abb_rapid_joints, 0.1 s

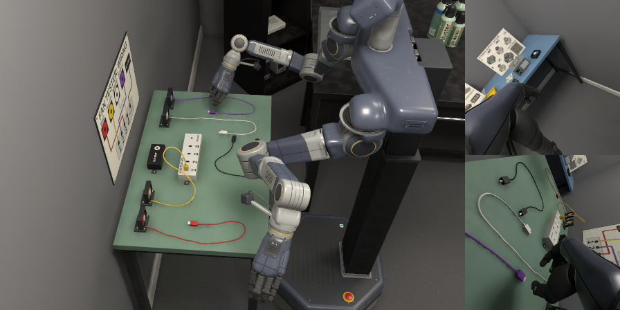R joints 62 39 -55 80 71 -82 -102, 523 -287 74, 45 -1 -90, 4 100 0, 17, tips 15 24 124, 15 70 125, 6 43 74, -10 40 66, -22 39 59. L joints 5 68 64 110 -55 -90 -31, 327 556 256, 0 0 -100, -37 -93 1, 96, tips 15 12 123, 21 -106 124, 4 -106 125, -13 -107 122, -28 -104 102. Torso joints 656. Base. Camera 367 1136 1358, 4 -66 -75, -100 -7 0
T_ROB_R: MoveAbsJ [62.1,38.6,-54.6,80.1,71.0,-81.7,-101.8], vmax, fine, tool0;
T_ROB_R: g_MoveTo 17.0;
T_ROB_R: Set_thumb [15.2,24.4,124.1];
T_ROB_R: Set_index [15.1,69.5,125.3];
T_ROB_R: Set_middle [6.2,43.2,73.8];
T_ROB_R: Set_ring [-10.1,40.4,66.3];
T_ROB_R: Set_little [-21.6,38.5,59.2];
T_ROB_L: MoveAbsJ [5.1,68.3,63.7,109.7,-54.6,-90.2,-31.3], vmax, fine, tool0;
T_ROB_L: g_MoveTo 96.0;
T_ROB_L: Set_thumb [15.1,12.0,123.1];
T_ROB_L: Set_index [21.1,-105.7,124.2];
T_ROB_L: Set_middle [4.0,-106.2,125.3];
T_ROB_L: Set_ring [-12.5,-106.9,121.5];
T_ROB_L: Set_little [-28.1,-104.4,102.2];
Set_torso [655.5];
Set_base [0.0,0.0,0.0];

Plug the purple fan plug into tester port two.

T_ROB_R: MoveAbsJ [66.2,31.3,-55.1,81.7,68.7,-75.5,-111.8], vmax, fine, tool0;
T_ROB_R: g_MoveTo 16.9;
T_ROB_R: Set_thumb [15.3,24.2,124.1];
T_ROB_R: Set_index [15.0,69.4,124.9];
T_ROB_R: Set_middle [6.1,43.3,74.1];
T_ROB_R: Set_ring [-10.2,40.1,66.1];
T_ROB_R: Set_little [-21.4,38.6,59.3];
Set_base [-0.1,-0.1,0.0];
